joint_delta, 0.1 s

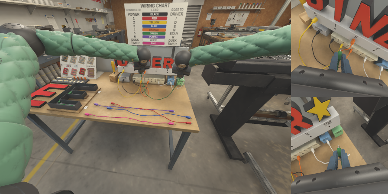R joints 120 36 -121 113 -114 71 -81, 832 -151 1044, 61 -19 -77, -30 -96 0, 12. L joints 112 37 -111 108 -117 78 -86, 868 154 1046, 60 22 -77, 33 -94 -1, 12. Torso joints 602. Base. Head 8 38. Camera 150 12 1373, 77 11 -62, 14 -99 0

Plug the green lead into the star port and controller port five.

R495521499467501427387488 L481462509449502429422488 B500500500
